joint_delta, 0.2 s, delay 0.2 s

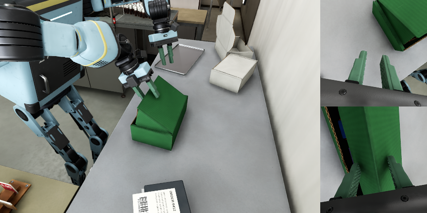R joints 125 12 -117 107 67 -62 7, 496 -2 140, 51 8 -86, 85 11 51, 48. L joints 113 54 -95 117 83 -69 23, 486 203 181, 31 -21 -93, -65 -76 -4, 25. Torso joints 478. Base. Camera 756 -536 600, -29 70 -65, 92 39 1

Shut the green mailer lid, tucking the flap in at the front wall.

R496496494513464491538499 L498501504489517502454500 B500500500
